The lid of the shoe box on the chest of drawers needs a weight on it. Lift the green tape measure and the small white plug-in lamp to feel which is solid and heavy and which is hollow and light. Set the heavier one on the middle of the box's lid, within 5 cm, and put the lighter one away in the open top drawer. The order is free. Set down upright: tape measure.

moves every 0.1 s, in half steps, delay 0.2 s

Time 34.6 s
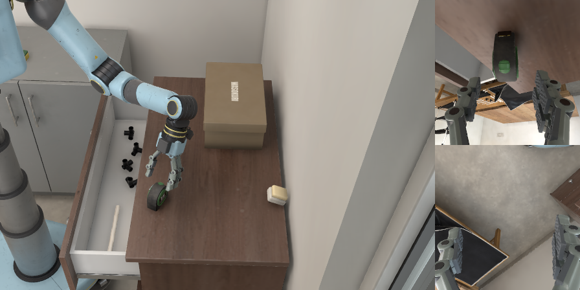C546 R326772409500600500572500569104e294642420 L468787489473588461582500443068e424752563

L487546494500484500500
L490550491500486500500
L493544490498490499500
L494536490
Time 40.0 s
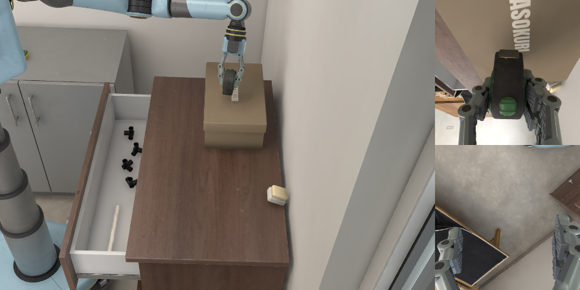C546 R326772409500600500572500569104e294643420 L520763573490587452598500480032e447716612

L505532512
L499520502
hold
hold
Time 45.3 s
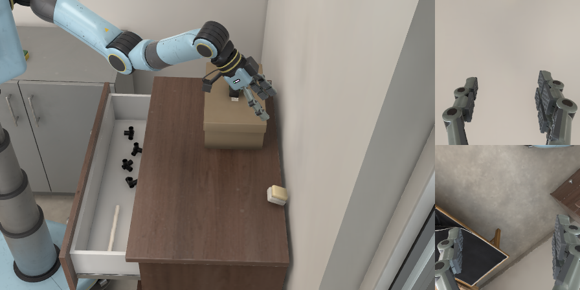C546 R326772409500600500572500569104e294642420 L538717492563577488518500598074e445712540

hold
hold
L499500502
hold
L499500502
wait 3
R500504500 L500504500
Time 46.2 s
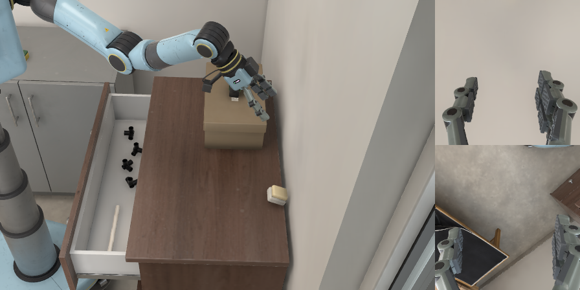C546 R326772409500600500572500569104e294642420 L538718493563576488518500598074e445713540

R500512500e500514500 L500512500e500514500
R499524502e498524499 L498524499e500526500
R498532501e496534501 L498534501e500536500
R500538500e500538500 L499538502e500540500
R500548500e502546499 L499548502e499548502
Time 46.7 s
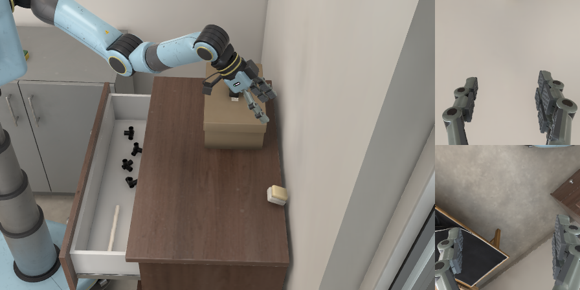C546 R326775409500600500572500569104e294645420 L538721493563577488518500598074e445715540

R499554502e507552496 L500554500e499552502
R500550500e503548497 L500550500e499548502
R500546500e502546499 L500546500e500546500
R499542502e498544499 L498542501e500546500
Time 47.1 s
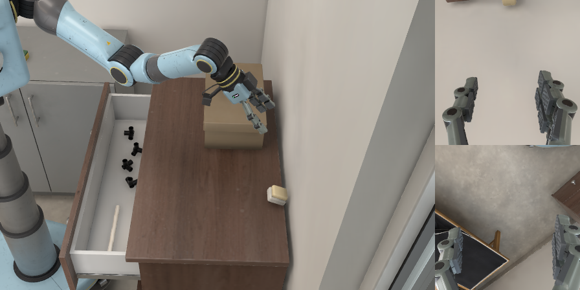C546 R326785409500600500572500569104e295655419 L538730493563576488518500598074e445725540

R498542501e498544499 L498544501e500546500
R498540499e498542499 L499540502e500544500
R500542500e501542498 L500542500e500544500
R499542502e501542498 L500540500e502544499
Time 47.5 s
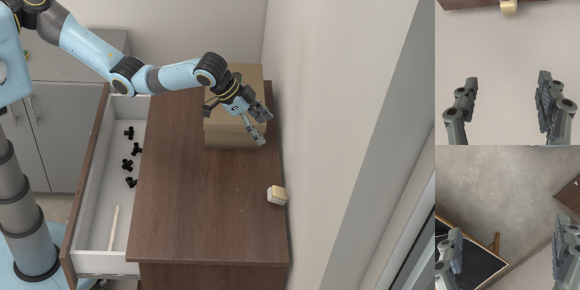C546 R326794409500600500572500569104e295664419 L538740493563577488518500598074e445735540

R499540502e498542499 L500540500e502544499
R500542500e498544499 L499540502e502546499
R500546500e501546498 L499546502e502548501
R500544500e499544498 L500544500e502548501
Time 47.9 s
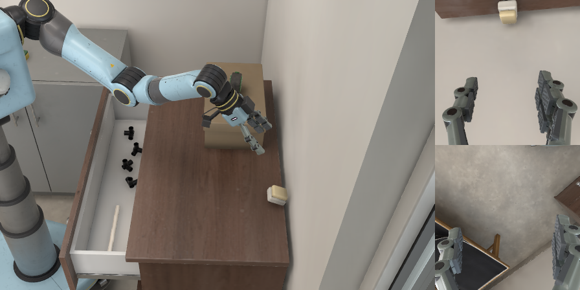C546 R326803409500600500572500569104e295673419 L538749492563576488518500598074e445744540

R499542502e499544498 L500544500e502546499
R498544501e499544498 L498544501e502548501
R498542501e499542498 L499542502e502546501
R500538500e499540498 L500538500e502542499
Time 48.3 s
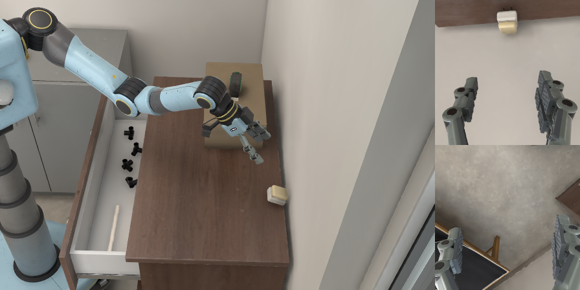C546 R326812409500600500572500569104e295682418 L538758492563576488518500598074e446754540

R500538500e499540498 L500538500e502542499
R499540502e501542498 L500540500e502544499
R499542502e499542498 L499540502e502546499
R500542500e497544497 L499540502e502546499
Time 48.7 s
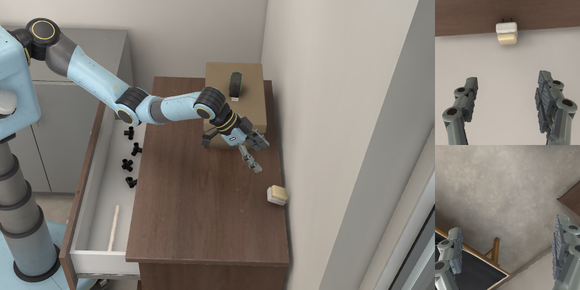C546 R326821409500600500572500569104e295691418 L538767492563576488518500598074e446763540

R498542499e497544495 L499544502e502548499
R498540499e497542497 L500540500e502546499
R500538500e497540497 L498538499e502546499
R500538500e497540497 L498536501e504546499
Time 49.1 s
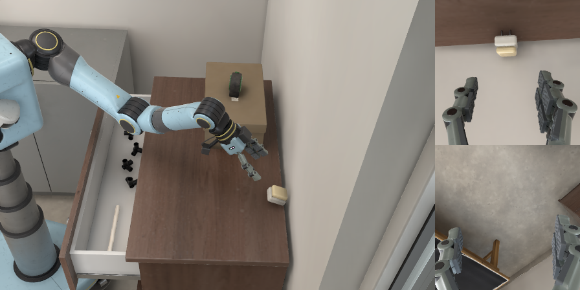C546 R326830409500600500572500569104e294700417 L538776493563576488518500598074e447772540

R499532502e492538498 L499532502e505542497
R499524502e488532499 L499524502e505534497
R500514500e492520500 L500514500e503522497
hold
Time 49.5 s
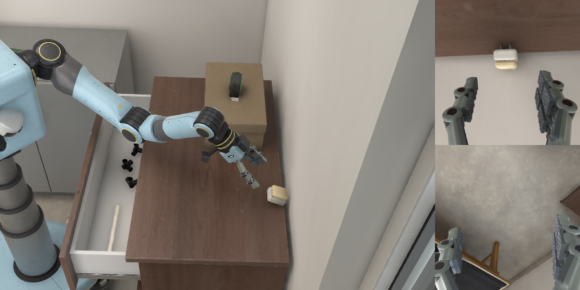C546 R326838409500600500572500569104e293708416 L538783493563576488518500598074e447782540

hold
L499500502
hold
hold
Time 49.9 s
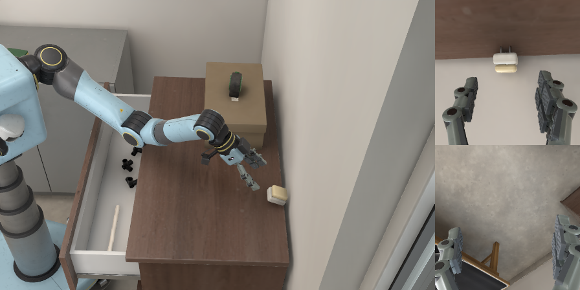C546 R326839409500600500572500569104e292710416 L538785492563576488518500598074e448784539

L515518490500492500500
L534538483500484500500
L547554482500482500500
L549556487501484498500
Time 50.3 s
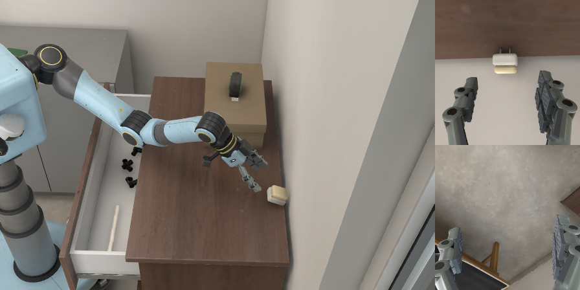C546 R326839409500600500572500569104e292710416 L540787491564577490515500599074e448783538

R499500502 L545552494501490498500
L538542498501494498500
L527530501
L518520501498500499460
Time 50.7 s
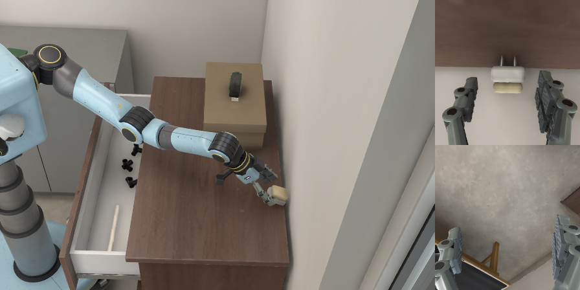C546 R326840409500600500572500569104e292710416 L549798489564577497505500600074e448775534

L510512501498500499460
L504504499498500499460
L500502500500500500460
L500498500500500500460
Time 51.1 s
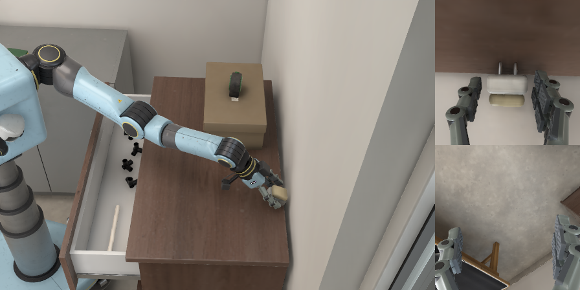C546 R326840409500600500572500569104e292710416 L554803489564577497504500600060e450769533

L499498502500500500490
L500498500500500500490
L500500500500500500490
hold
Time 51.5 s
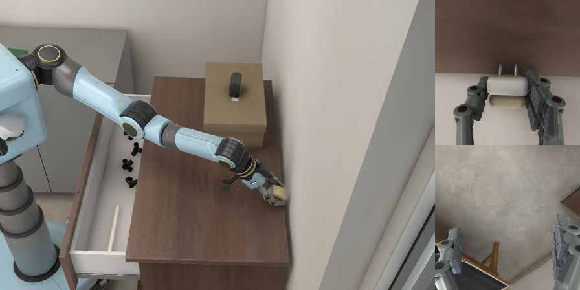C546 R326840409500600500572500569104e292710416 L554803489564577497504500600044e450768533

hold
hold
L496484501
L491466502
L479444502
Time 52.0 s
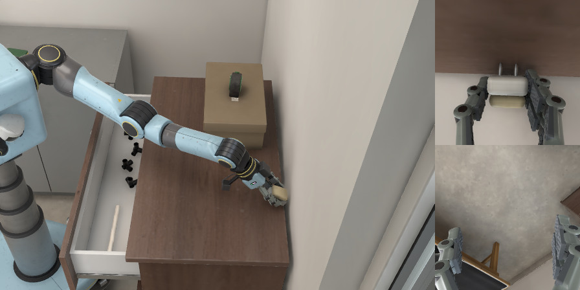C546 R326840409500600500572500569104e292710416 L554803489564577497504500600044e450768533

L466436503
L462444504
L466460503
L479480500
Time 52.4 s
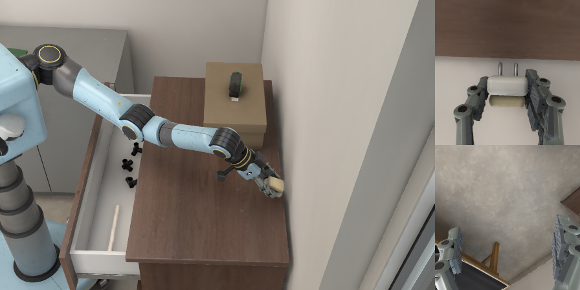C546 R326840409500600500572500569104e292710416 L549792489565576497504501600044e449772533

L492494500
hold
hold
R499496502 L498494501
